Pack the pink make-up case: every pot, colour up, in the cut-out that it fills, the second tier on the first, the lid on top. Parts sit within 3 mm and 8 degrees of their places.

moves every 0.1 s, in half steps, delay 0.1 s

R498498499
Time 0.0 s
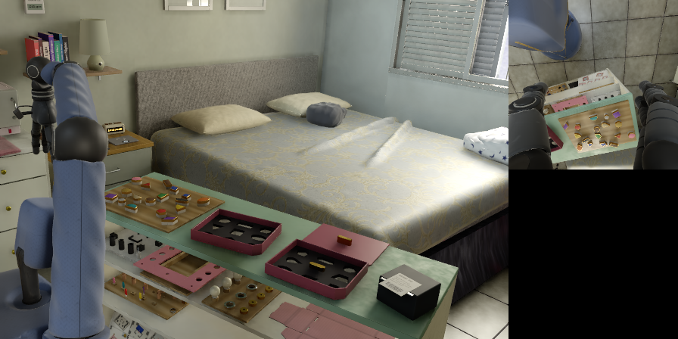C520 R348631621500600500442500582152t500408677i515590678m485590678e408586518

B500504505
B500514517
B500528533
B499540548
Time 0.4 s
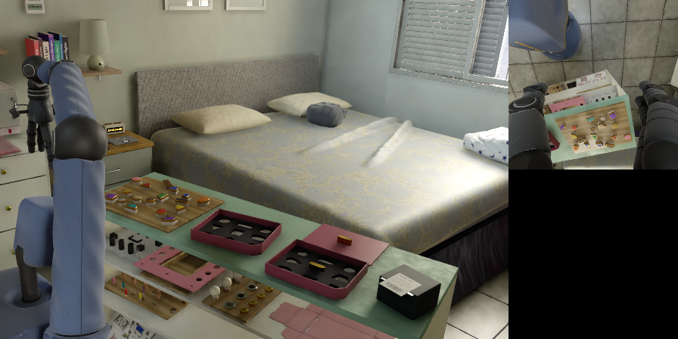C520 R342631623499600500439499580152t500408677i515590678m485590678e407586521

B498549560
B497555567
B497557568
B498554565
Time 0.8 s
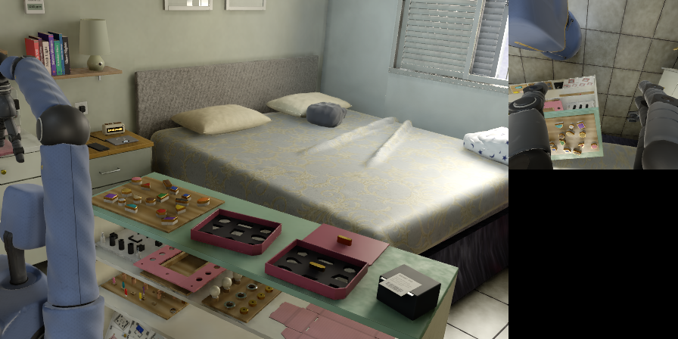C520 R301631635500600500424500565152t500408677i515590678m485590678e384586549

B498548558
B499538546
B500526531
B500512514
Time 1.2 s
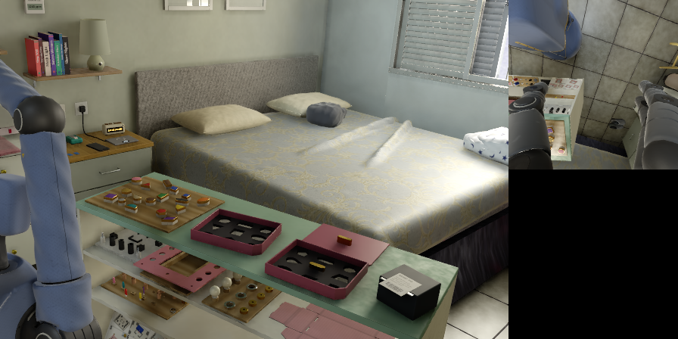C520 R273631638500600500416501555152t500408677i515590678m485590678e370586562

hold
hold
hold
hold
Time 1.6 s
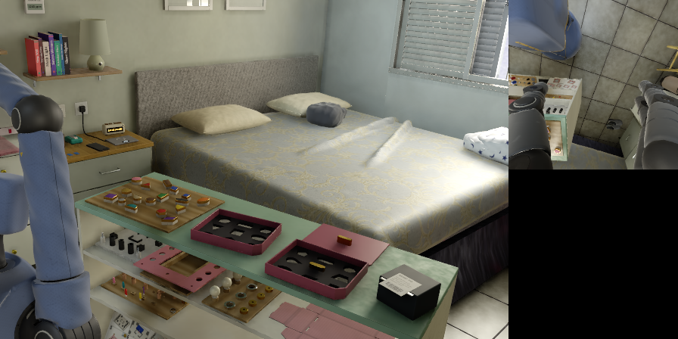C520 R271631638500600500416500554152t500408677i515590678m485590678e367586565

R499498497
R503496499500502500500
R505496503500506500500
R507498508499510502500
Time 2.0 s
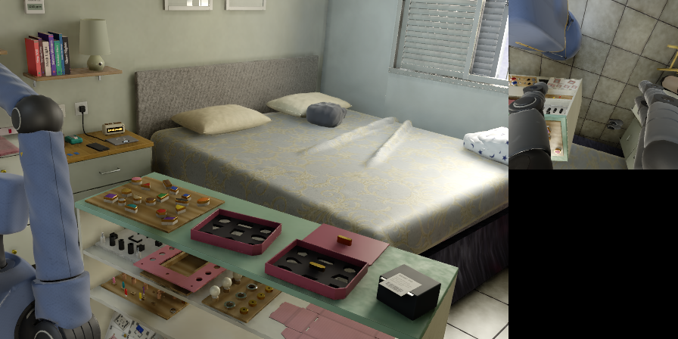C520 R272631638500600500416500555152t500408677i515590678m485590678e367586565

R509498512498514503500e509498500
R513498519496518503500e512498500
R517498523496522503500
R521498528498526503500
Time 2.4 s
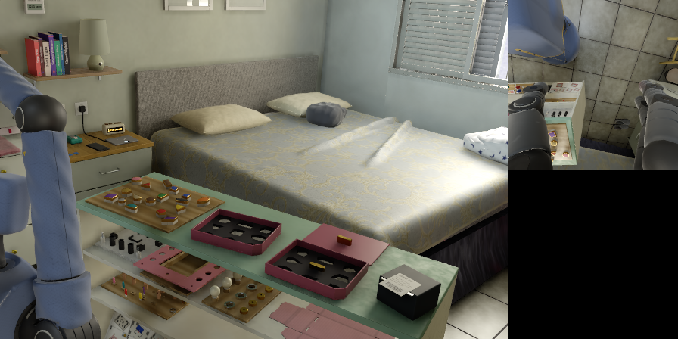C520 R275631643498600497425500566152t500408677i515590678m485590678e370586566

R524498534498530503500e514498499
R527498538495534504500e518498501
R533500544495538504500e522498501
R540500548497540505500e522496501
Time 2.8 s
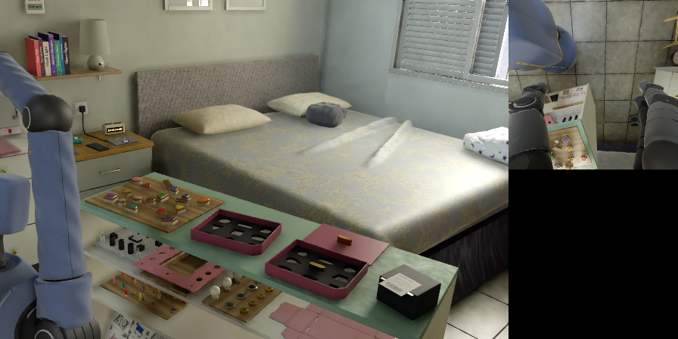C520 R280631650494600495441501581152t500408677i515590678m485590678e372586567

R545500551497544505500e523496499
R553502557497548505500e526496499
R557504562497550505500e527498501
R565506564497552505500e529498502
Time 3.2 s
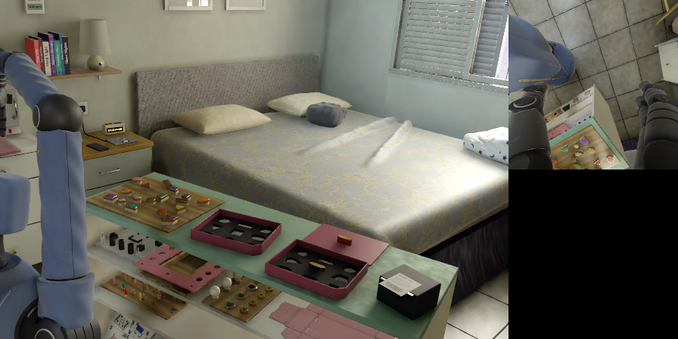C520 R290631662488599494471502596152t500408677i515590678m485590678e378585568

R575508567497554505500e530498501
R582510567497556505500e530500501
R589512566498558503500e530500501
R596514566496560503500e530500501
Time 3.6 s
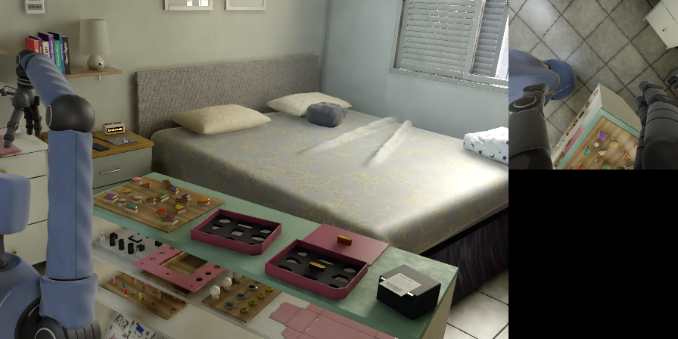C520 R306634677482598496512506599152t500408677i515590678m485590678e386585570

R606516564497560501500
R615522560496562500500
R617522552497560498500
R623526546497560498500
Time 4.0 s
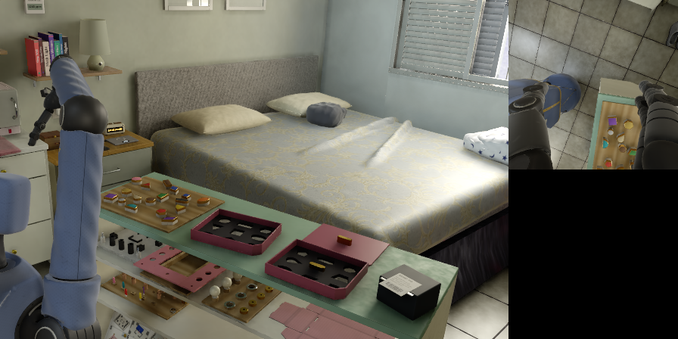C520 R334639693479598502559511580152t500408677i515590678m485590678e395586571

R624526537497560498500e528502504
R629528531496560495500e527504508
R631532523494558494500e524504507
R629532515495556493500e523506504
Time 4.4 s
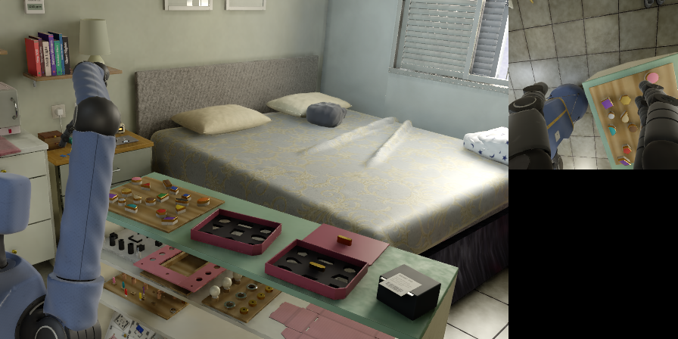C520 R358644700481598506585513551152t500408677i515590678m485590678e401586572

R623530505495554493500e520506505
R617528497493550492500e518504505
R612528492493548492500e514504508
R604528487491546491500e514504508
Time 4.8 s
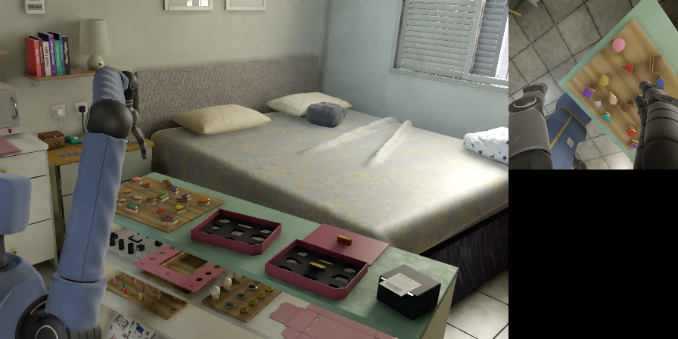C520 R385651701487599508598512514152t500408677i515590678m485590678e409588572

R598528481491542491500e513506510
R587524480491538491500e511506509
R579522478493536492500e508506507
R569518475493532492500e505504507
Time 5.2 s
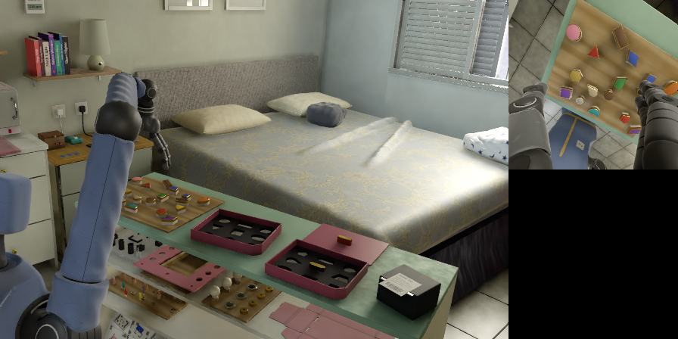C520 R409658697494600505598507479152t500408677i515590678m485590678e416589573

R560516474492528493500e504506509
R548512479494524494500e503504511
R540510481494520494500e501504510
R529508484496514495500e498502508
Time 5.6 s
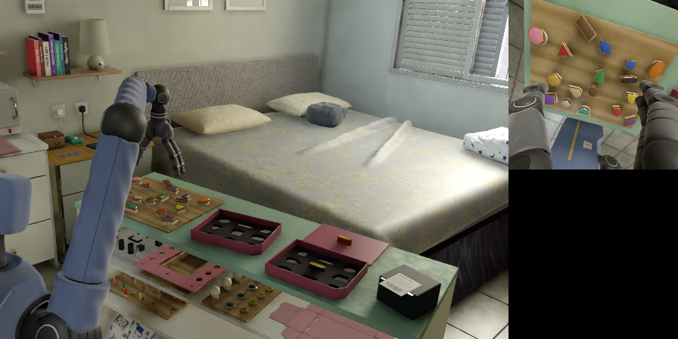C520 R421661692498600502592503461152t500408677i515590678m485590678e419590573

R521506487496510495500e498504508
R512504491497508496500
hold
R498498499
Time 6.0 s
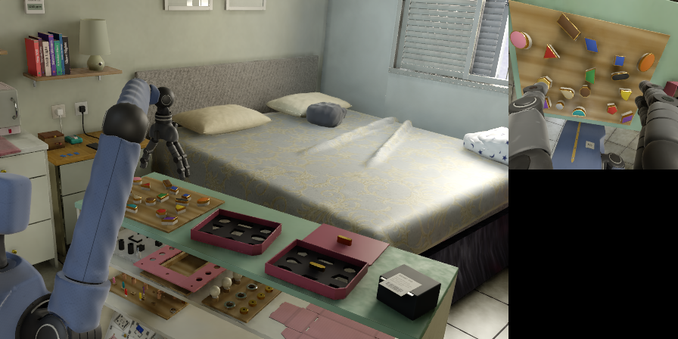C520 R425662690500600500590500455152t500408677i515590678m485590678e419590573

hold
hold
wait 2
R497498498
R494496499
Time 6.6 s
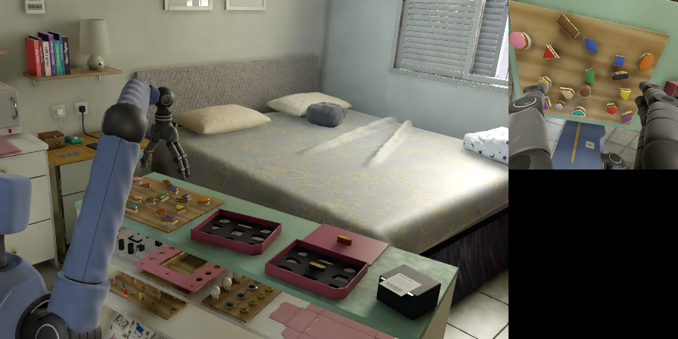C520 R425662690500600500590500456152t500408677i515590678m485590678e419590573

hold
hold
hold
hold
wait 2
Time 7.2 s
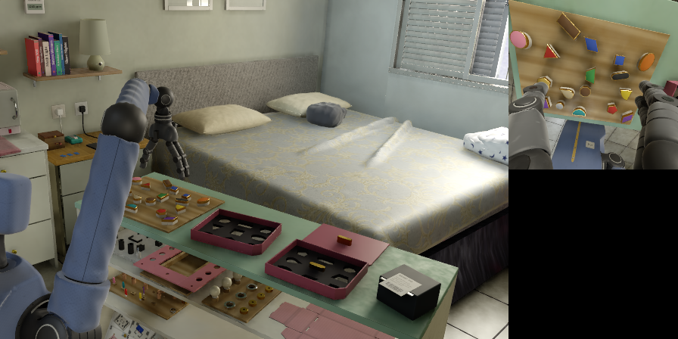C520 R424662690500600500590500456152t500408677i515590678m485590678e418590573

Re510496506
Re515492506
Re520490505
R497500498e520490505
Re523488504
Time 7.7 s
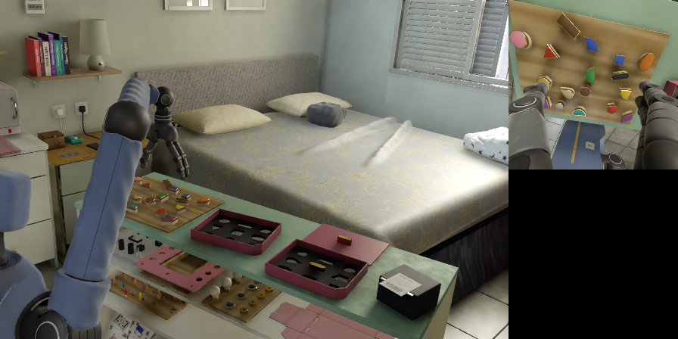C520 R424662690500600500590500456152t500408677i515590678m485590678e421588574

Re528484504
R497498501500500500500e528484507
Re530484508
R498500499e533484507
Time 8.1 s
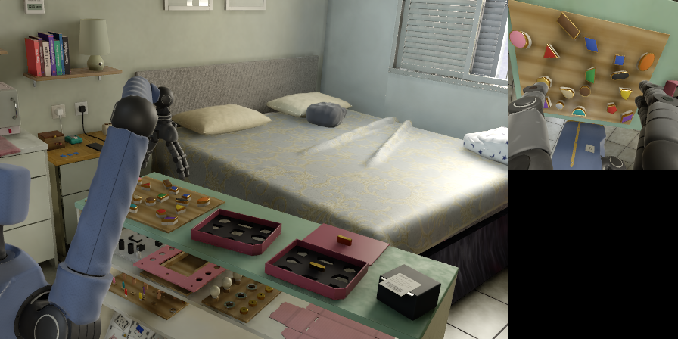C520 R424662690500600500590500456152t500408677i515590678m485590678e426584574

Re534480505
R497498498e536478506
Re536478509
Re536478509
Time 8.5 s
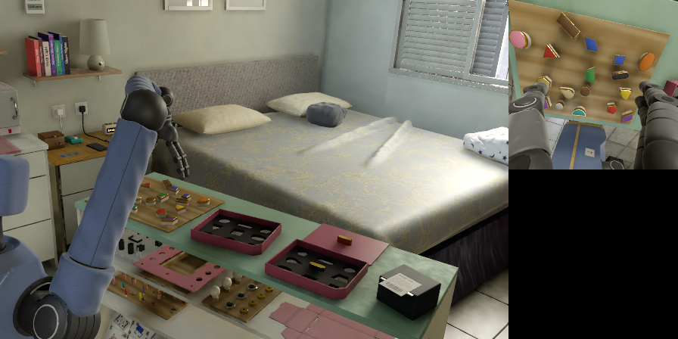C520 R424662690500600500590500456152t500408677i515590678m485590678e432580574

Re534478510
Re534478510
Re534478510
Re531476510
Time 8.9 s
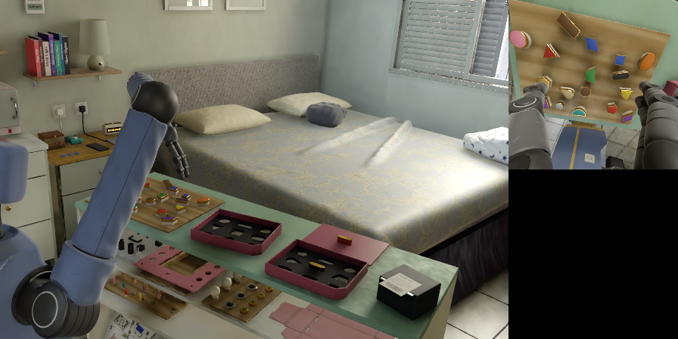C520 R424662690500600500590500456152t500408677i515590678m485590678e441573576

Re530478512
Re530478512
Re528478511
Re527478513
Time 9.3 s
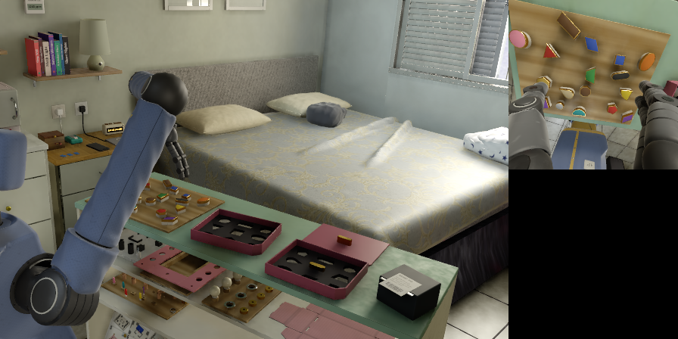C520 R424662690500600500590500456152t500408677i515590678m485590678e445569577

Re527478513
Re525478512
Re524480514
Re523480513
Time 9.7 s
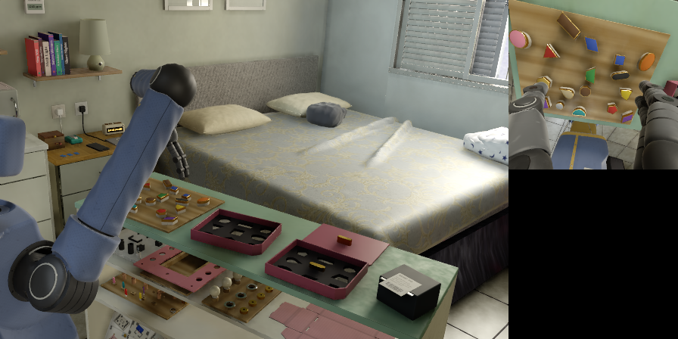C520 R424662690500600500590500456152t500408677i515590678m485590678e450563579

Re523480513
R497498498e522480514
Re521478516
Re519478515
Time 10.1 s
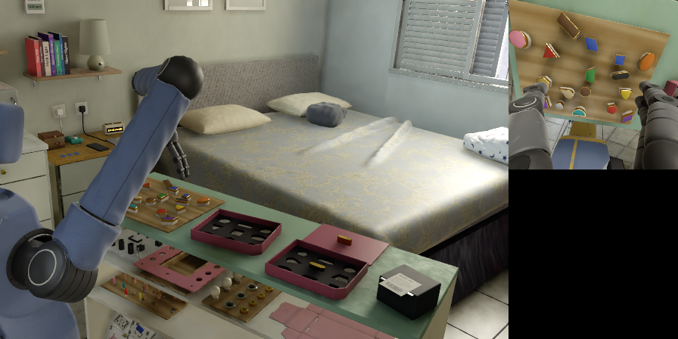C520 R424662690500600500590500456152t500408677i515590678m485590678e454558581

Re519480515
Re519482515
Re517480514
Re516480516
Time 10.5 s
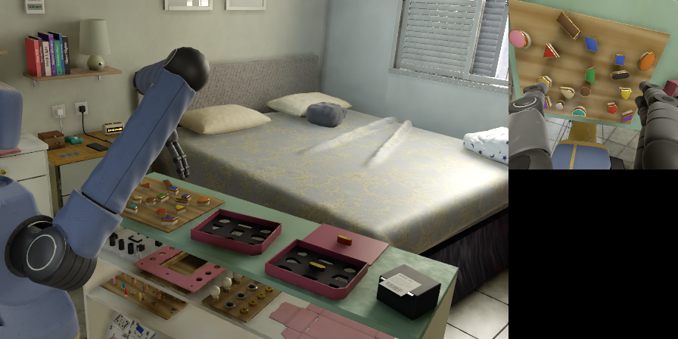C520 R424663690500600500590500456152t500408677i515590678m485590678e458553584

Re516482516
Re516482516
R497496498e516480516
Re514482517
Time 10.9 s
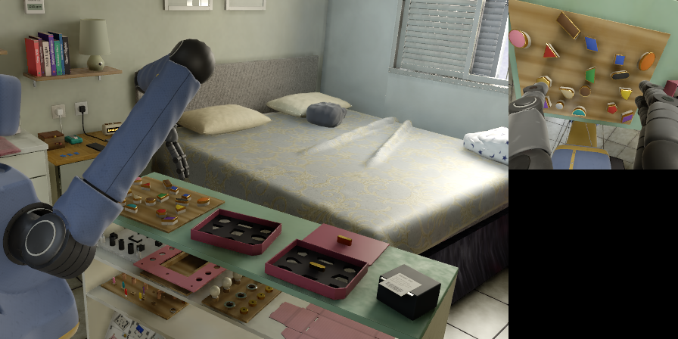C520 R424662690500600500590500456152t500408677i515590678m485590678e462547587

Re511486513
Re509490512
Re508492511
Re508494511
